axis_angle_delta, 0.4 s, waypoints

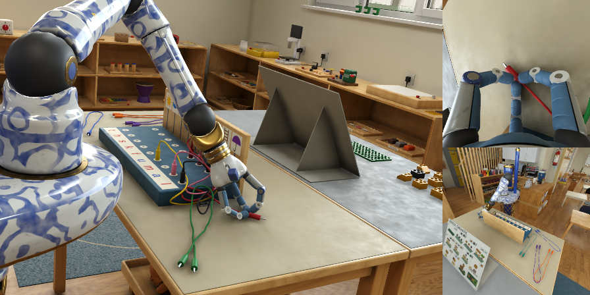R 521 -128 747, 25 -54 -80, -32 73 -60, 8, tips 0 -13 132, 12 5 132, -8 4 133. Base. Camera -364 -764 1244, 73 62 -30, 67 -73 12

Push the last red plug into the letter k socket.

position: 0.0 0.0 2.1; rotation: -0.40 -0.91 0.01 0.1; gripper: 0.0; thumb: 0.0 0.4 -0.2; index: -0.8 -0.3 -0.4; middle: 0.5 -0.2 -0.5
base: 0.0 0.1 0.0
